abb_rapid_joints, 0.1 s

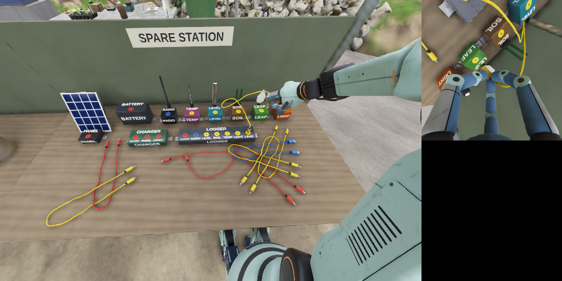R joints 22 6 108 63 37 -89, 547 -85 184, 63 27 -72, 67 28 69, 7, tips 0 -18 147, 9 2 144, -8 2 144. Torso joints 141. Base. Head -3 54. Camera 57 206 581, 58 -3 -81, -5 -100 0
MoveAbsJ [22.0,6.5,107.8,62.6,37.5,-89.5], vmax, fine, tool0;
g_MoveTo 7.1;
Set_thumb [0.0,-17.7,146.6];
Set_index [8.7,1.9,143.7];
Set_middle [-7.8,2.0,143.7];
Set_torso [141.4];
Set_base [0.0,0.0,0.0];
Set_head [-2.9,54.4];

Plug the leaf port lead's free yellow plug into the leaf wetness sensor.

MoveAbsJ [20.8,14.2,101.4,64.8,35.5,-91.7], vmax, fine, tool0;
g_MoveTo 0.0;
Set_thumb [0.0,-17.5,147.0];
Set_index [-2.4,0.6,138.5];
Set_middle [3.1,0.6,138.4];
Set_base [0.0,0.1,0.0];
Set_head [-3.0,54.3];
